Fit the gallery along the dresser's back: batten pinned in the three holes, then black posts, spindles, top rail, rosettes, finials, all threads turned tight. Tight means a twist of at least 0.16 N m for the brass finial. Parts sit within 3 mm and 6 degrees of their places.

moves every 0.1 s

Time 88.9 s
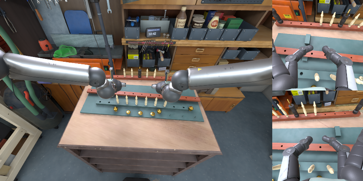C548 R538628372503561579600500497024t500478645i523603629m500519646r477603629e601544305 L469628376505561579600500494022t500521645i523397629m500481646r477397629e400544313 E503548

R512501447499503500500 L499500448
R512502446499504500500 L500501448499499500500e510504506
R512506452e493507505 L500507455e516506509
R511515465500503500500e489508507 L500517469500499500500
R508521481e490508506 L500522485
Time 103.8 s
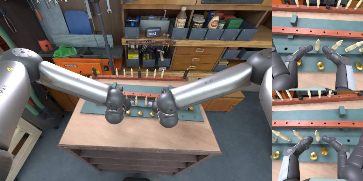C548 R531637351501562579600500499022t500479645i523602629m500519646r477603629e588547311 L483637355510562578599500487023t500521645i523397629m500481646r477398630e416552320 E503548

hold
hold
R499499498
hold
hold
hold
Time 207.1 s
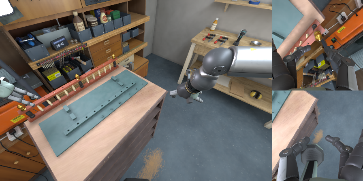C548 R557619346503590543600500493040t500470645i523602629m500528647r477603629e620531290 L338626345482597515402482501033t500526645i523397629m500475647r477397629e359549263 E503548

hold
hold
hold
hold
hold
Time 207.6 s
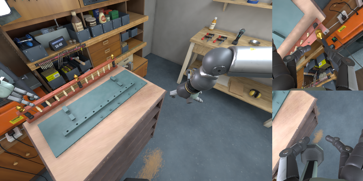C548 R557619346503590543600500493040t500470645i523602629m500528647r477603629e618531289 L337625345482597515402482501033t500526645i523397629m500475647r477397629e357549263 E503548

R500499498 L500499498 E501500
E515498
E543495
E577490
E606487
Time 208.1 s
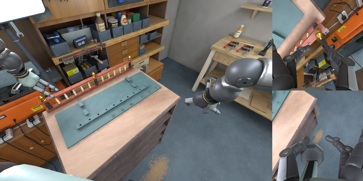C546 R579619331512590541596500473040t500470645i523602629m500528647r477603629e628531263 L364626375485597518404482521033t500526645i523397629m500475647r477397629e367550291 E515546

E622485
E621485
E604487
E571491
hold
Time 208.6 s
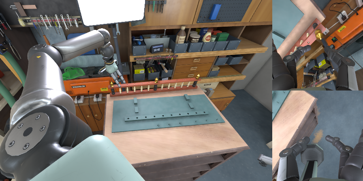C542 R621621273532590529568500426040t500470645i523602629m500528647r477603629e627533189 L461627423497597523429482568033t500526645i523397629m500475647r477397629e419551350 E546542

hold
hold
hold
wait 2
L500499498500496499500
L499500499499478495500
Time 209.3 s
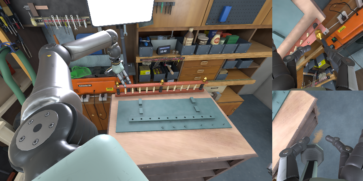C542 R622621269532590528565500424040t500470645i523602629m500528647r477603629e625533185 L467627424498597523429482568033t500526645i523397629m500475647r477397629e423551352 E548542

L498501499498459491500
L497503500497450489500
L497505501496449489500
L496506501494448491500
L494507501492446492500e523497509
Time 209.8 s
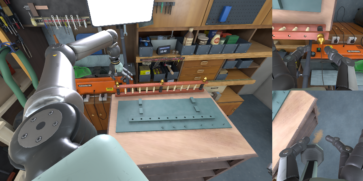C542 R622621269532590528565500424040t500470645i523602629m500528647r477603629e625533185 L465630425498599514401500488033t500526645i523397629m500475647r477397629e428552355 E548542

L494508502492447494500e526494510
L494509503492447495500e529497511
L496510501494447497500e528496508
L497510499496447498500e521498505
L498507499499447499500e511501503
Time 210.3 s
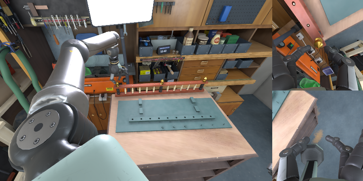C542 R622620269532590528565500424040t500470645i523602629m500528647r477603629e625532185 L462636426500600500457500410033t500526645i523397629m500475647r477397629e440550358 E548542

L499507498500447500500e507503502
L499508498500448500500e505505503
L499508498500447500500e505508502
L500505498500446500500e504507502
L500504497500450500500e503506502
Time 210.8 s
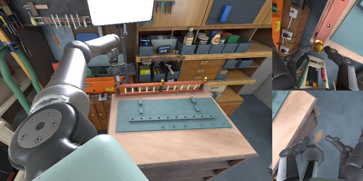C542 R622620269532590528565500424040t500470645i523602629m500528647r477603629e625532185 L462640427500600499543499410033t500526645i523397629m500475647r477397629e441552359 E548542

L500501497501468500500
hold
L499499498500499500500
hold
L501499498500500500500
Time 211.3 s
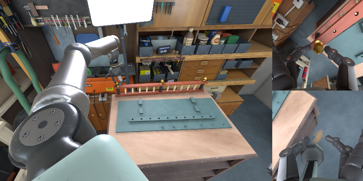C542 R622621269532590528565500424040t500470645i523602629m500528647r477603629e625533185 L462641427500600500574500433033t500526645i523397629m500475647r477397629e441553359 E548542

hold
hold
L499498497t500499500m500502500
L499498497500501500500t500496500m500505500
hold
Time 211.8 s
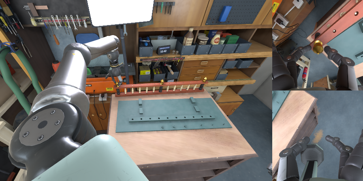C542 R622621269532590528565500424040t500470645i523602629m500528647r477603629e625533185 L462641426500600499574500432031t500525645i523397629m500477647r477397629e441553359 E548542

L500499497500501500500t500496500m500505500
L499499497500502500500t500496500m500505500
L499499497501506500500t500496500m500505500
L499499498501524500500t500496499i500501501m500508498r500501501
L500499498500545500500t500485494i500505504m500523489r500505504
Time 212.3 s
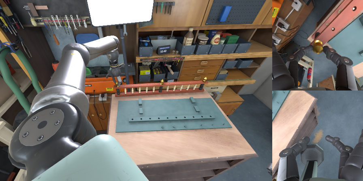C542 R622621269532590528565500424040t500470645i523602629m500528647r477603629e625533185 L462641426500600500561500421023t500522645i523397629m500482647r477397629e439553359 E548542

L500499498500556500500t500475488i500506505m500536478r500506505
L500498498500558500500t500472486i500506505m500539475r500506505
L500497498500558500500i500506505m500539476r500506505
L500497498500557500500i500506505r500506505e506494502
L500497498501557500500t500473487i500507505r500507505
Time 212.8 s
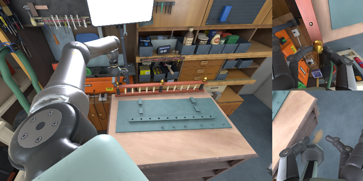C542 R622621269532590528565500424040t500470645i523602629m500528647r477603629e625533185 L462642426500600500460500408019t500520644i523406636m500483646r477406636e440551358 E548542

L500497498501558500500i500507504r500507504
L499497498500558501500
L499497498500558501500i500505503r500505503e507493502
L499497498500557500500i500507504r500507504
L499497497500558500500
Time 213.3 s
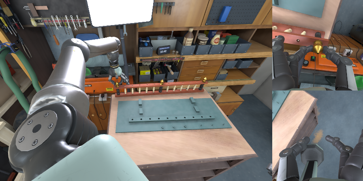C542 R622621269532590528565500424040t500470645i523602629m500528647r477603629e625533185 L462643426500600500400500492019t500520644i523415642m500483646r477415642e440549358 E548542

L499497497501557501500
L499497498501558501500e504501501
L498497498500557501500
L498497498500557501500
L498497498500557501500e504501502
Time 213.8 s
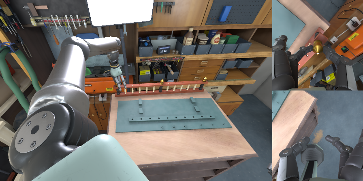C542 R622621269532590528565500424040t500470645i523602629m500528647r477603629e625533185 L462642426500600499447501585019t500520644i523419644m500483646r477419644e440547358 E548542

L498497498501557500500
L498497498501558500500
L498497498501558501500e504502501
L498497498501558501500
L498497498501557501500
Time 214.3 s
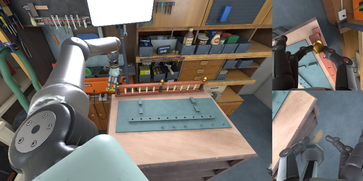C542 R622621269532590528565500424040t500470645i523602629m500528647r477603629e625533185 L462642426500600499550500587019t500520644i523419644m500483646r477419644e440548358 E548542

L498497499501557500500e505501501
L498497499500558500500
L498497498500557500500
L499497498501557500500
L499497498501557500500
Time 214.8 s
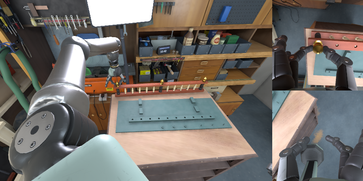C542 R622621269532590528565500424040t500470645i523602629m500528647r477603629e625533185 L462643426500600499600500497019t500520644i523419644m500483646r477419644e440547358 E548542

L499496498501553500500
L499496499501534500500
L499496498500512500500
hold
hold
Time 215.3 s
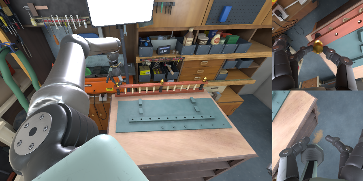C542 R622621269532590528565500424040t500470645i523602629m500528647r477603629e625533185 L462643426500600499585499448019t500520644i523419644m500483646r477419644e441545358 E548542

Lt500479491i500501500m500531484r500501500
L499497498501499500500t500493498m500511496
Lt500501500i500499500m500500501r500499500
L500497498500495500500i500499500m500499500r500499500
L500498497500475500500t500500499
L500499498500453500500t500500499m500500499
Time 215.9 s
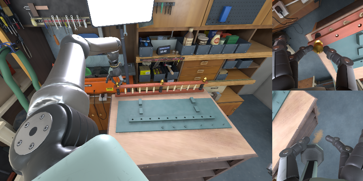C542 R622621269532590528565500424040t500470645i523602629m500528647r477603629e625533185 L462642426500600500593500462024t500523645i523419644m500481647r477419644e441546359 E548542

L500499498500442499500t500502499m500498499
L500499498500441499500t500503499m500496499
L500499497500442500500t500503500
L500499497500442500500t500502500i500495497m500496500r500495497
L500499497500441500500t500500501i500488493m500497501r500488493
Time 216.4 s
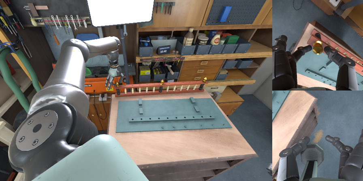C542 R622621269532590528565500424040t500470645i523602629m500528647r477603629e625533185 L462642426500600500576500565031t500526644i523418644m500477646r477418644e440550358 E548542

L500499498500441500500t500500501i500484489r500484489
L501499498500441499500t500500501i500486490r500486490
L501499498500442499500i500490492r500491493
L500499498500441500500i500494495r500494495e504501502
L500498498500441500500r500496497
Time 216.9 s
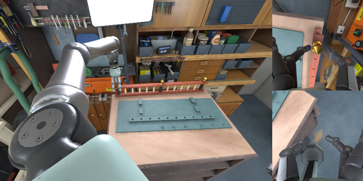C542 R622621269532590528565500424040t500470645i523602629m500528647r477603629e625533185 L462642426500600500476500597033t500526645i523400631m500475646r477400632e440552359 E548542

L501498498500442500500i500498498
L500499497499442500500
L500499498500442499500e504499500
L499499498500442500500
L499498498500442500500e504500502
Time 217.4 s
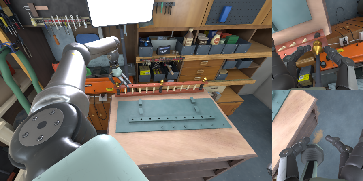C542 R622621269532590528565500424040t500470645i523602629m500528647r477603629e625533185 L462642426500600500403500523033t500526645i523398629m500475646r477398629e440553359 E548542

L500498498500441500500
L500498498500441500500e504499502
L499499498500441500500
L500498498500442500500
L499499497500441500500e503498501
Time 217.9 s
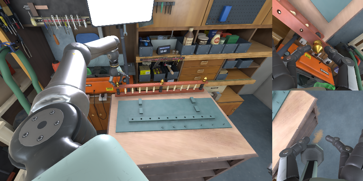C542 R622621269532590528565500424040t500470645i523602629m500528647r477603629e625533185 L462642426500600499435499424033t500526645i523398629m500475646r477398629e441553359 E548542

L499499498501441500500
L500498498501441499500
L500499497500441499500e502502501
L500498497500442500500
L500498498500441500500
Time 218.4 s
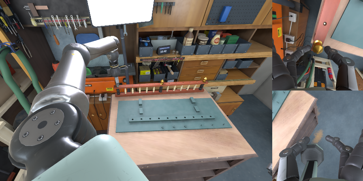C542 R622621269532590528565500424040t500470645i523602629m500528647r477603629e625533185 L462642426500600500540500408033t500526645i523398629m500475646r477398629e440554359 E548542

L500499498500446500500
L500499498500466500500
L500499497500487500500
hold
hold
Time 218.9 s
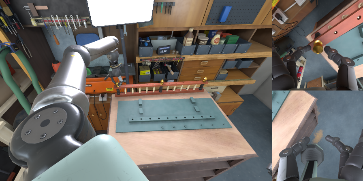C542 R622621269532590528565500424040t500470645i523602629m500528647r477603629e625533185 L462642426500600500580500441033t500526645i523398629m500475646r477398629e440555359 E548542

L500498498t500498500m500502500
L500498498500501500500t500495500m500505500
L500498498500502500500
Lt500495500m500505500
Lt500501500m500505500
L500498498500505500500t500501500m500505500
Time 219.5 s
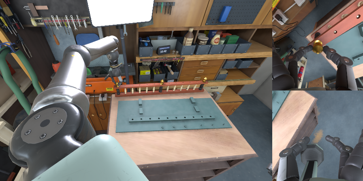C542 R622621269532590528565500424040t500470645i523602629m500528647r477603629e625533185 L462642426500600500579500439024t500523645i523398629m500481647r477398629e440555359 E548542

L500498499500525500500t500493498i500501501m500508497e503495501
Re500501502 L500499499501547500500t500481493i500504503m500523489r500503503
L501497498501556500500t500473488i500506505m500535480r500506505e503496500
L501498498500558500500t500471486i500506505m500539476r500506505
L500499498500559500500i500506505r500506505
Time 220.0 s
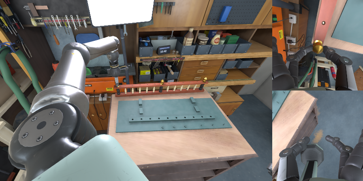C542 R622621269532590528565500424040t500470645i523602629m500528647r477603629e625533185 L462642426500600500512500401019t500520644i523403633m500483646r477402633e440553359 E548542

L500497498500559500500i500507505m500540476r500506505
L500497498500559500500i500507504r500507505
L500497498500559500500i500507504e505492502
L500497498501558500500i500507504
L500496497501559500500i500506504r500504502
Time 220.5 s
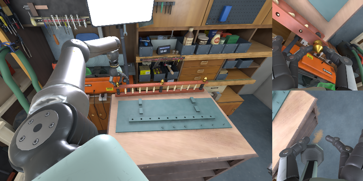C542 R622621269532590528565500424040t500470645i523602629m500528647r477603629e625533185 L462642426500600500416500445019t500520644i523413640m500483646r477411640e440550358 E548542

L499496497500558501500i500506503r500504502
L499497498500558501500i500506503r500505503
L499496498500559500500i500506503r500505503
L499496497501558500500
L499497497501559501500
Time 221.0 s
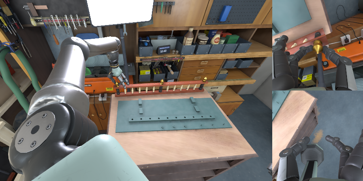C542 R622621269532590528565500424040t500470645i523602629m500528647r477603629e625533185 L462642426501600500413501549019t500519644i523422645m500483646r477417643e440547358 E548542

L498497497501558501500e504501501
L498496497500559501500
L497496498500559501500
L497497498501559501500e503501501
L497497498501559501500
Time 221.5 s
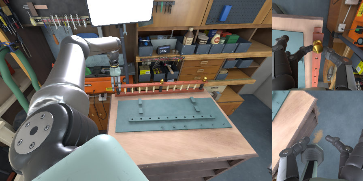C542 R622620269532590528565500424040t500470645i523602629m500528647r477603629e625532185 L462642425500600499504501600019t500519644i523422645m500483646r477418644e440547358 E548542

L497497498501558500500e502501501
L497497498501559500500
L497497498501558501500e503502501
L497497498501558501500
L497497498501558500500e504503501
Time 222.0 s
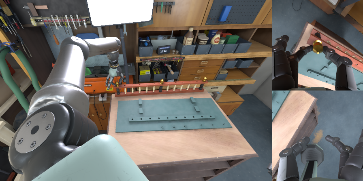C542 R622621269532590528565500424040t500470645i523602629m500528647r477603629e625532185 L462642425500600499591500542019t500520644i523422645m500483646r477418644e440547358 E548542

L498497499501559500500
L498497499501559501500
L499496498501555501500
L499496498500534500500
L499497498500512500500
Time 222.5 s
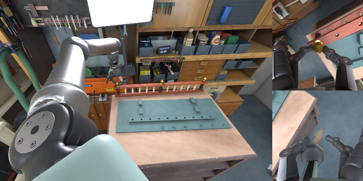C542 R622622269532590528565500424040t500470645i523602629m500528647r477603629e625533185 L462644426500600499587499451019t500520644i523423645m500483646r477418644e441547358 E548542

hold
L499496498501500500500
Lt500475489m500537479
Lt500473487m500540475
L500498497
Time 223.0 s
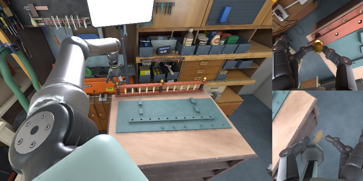C542 R622622269532590528565500424040t500470645i523602629m500528647r477603629e625533185 L462644426500600500586500449019t500520644i523423645m500483646r477418644e440547358 E548542

hold
hold
hold
L500497499t500477489m500535480
L500496499500499500500t500490497m500516494
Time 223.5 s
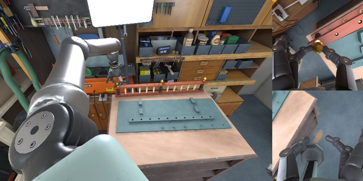C542 R622622269532590528565500424040t500470645i523602629m500528647r477603629e625533185 L462644426500600500586500449019t500520644i523422645m500483646r477418644e440547358 E548542

Lt500501500m500501500
L500497497500495500500m500499500
L500497497500475500500
L500498497500453500500t500500499m500500499
L500499498500444500500t500501499m500499499
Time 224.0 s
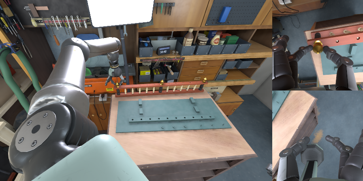C542 R622622269532590528565500424040t500470645i523602629m500528647r477603629e625533186 L462643426500600500600500495025t500523645i523423645m500480646r477418644e440548359 E548542

L500500498500441500500t500505500i500494497m500495500r500495497
L500500498500442500500t500506500i500485492m500494500r500488493
L500499497500442499500t500504500i500483490m500496500r500488492
L500498497500441499500t500501500i500485490r500490493e502502500
L500499497500441500500i500489492r500495496
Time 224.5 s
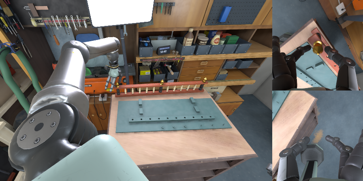C542 R622621269532590528565500424040t500470645i523602629m500528647r477603629e626533185 L462643426500600500549500587034t500527644i523404635m500475646r477407637e440551358 E548542

L501498498500442500500i500492494r500494495
L500499498500442500500
L500499498500441500500i500498498
L500499498500441500500
L499499498500442499500e504500501
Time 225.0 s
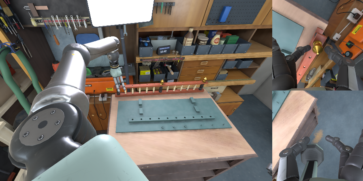C542 R622622269532590528565500424040t500470645i523602629m500528647r477603629e625533185 L462643426500600500444500583034t500527644i523400631m500475646r477405636e440554359 E548542

L500499498500441499500i500497497
L500499498500442499500e505500503
Re500506500 L500499498500441500500
L500498499500441500500e505499500
L499498498499441500500
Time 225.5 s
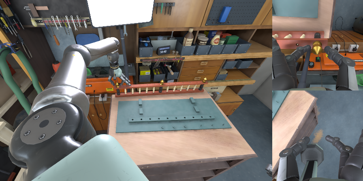C542 R622622269532590528565500424040t500470645i523602629m500528647r477603629e626534185 L462643426500600500401500488034t500527644i523399631m500475646r477405636e440555359 E548542

L500496498500441499500i500497497
L499499497500442500500e503499501
L499499497500440500500
L501498498500441500500e505500502
L499499498500440500500
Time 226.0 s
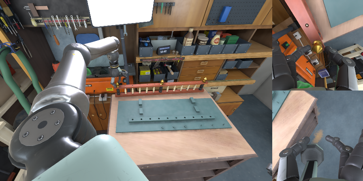C542 R622621269532590528565500424040t500470645i523602629m500528647r477603629e626533185 L462642426500600500466500406034t500527644i523400631m500475646r477405636e440553359 E548542

L500498498500442499500e502500502
L499499497500442499500
L500499497500442500500e503499502
L500499497500449500500
L501498498500457500500
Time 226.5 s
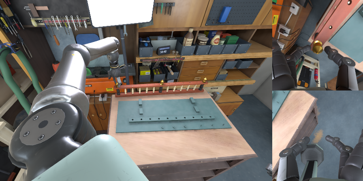C542 R622622269532590528565500424040t500470645i523602629m500528647r477603629e626534185 L462643426500600500562500422034t500527644i523400631m500475646r477405636e440554359 E548542

L499499498500463500500
L500499497500476500500
hold
L500499498
hold
Li500498498m500501500r500492493
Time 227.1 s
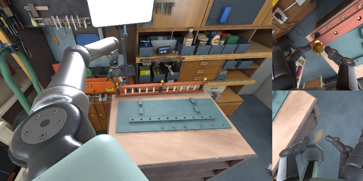C542 R622622269532590528565500424040t500470645i523602629m500528647r477603629e626534185 L462643426500600500582500442034t500527644i523400631m500475646r477405636e440555359 E548542

Lt500496500m500504500
L500498498500501500500
Lm500504500
L500498498500501500500t500496500m500504500
L500499498500501500500m500504500
